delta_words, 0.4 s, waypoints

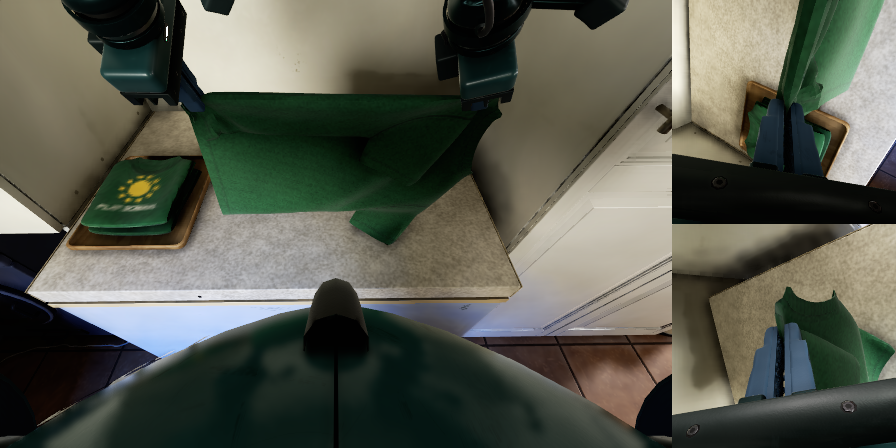R 190 190 363, 41 80 44, 0 48 -87, 4. L -189 192 362, -2 87 49, 0 49 -87, 4. Base. Head 0 52. Camera 1371, 0 79 62, 100 0 0

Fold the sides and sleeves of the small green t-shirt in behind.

R down 6 away 12 tipaway 0 close 2 L down 6 away 12 tipaway 0 close 4 B500501500 E501498
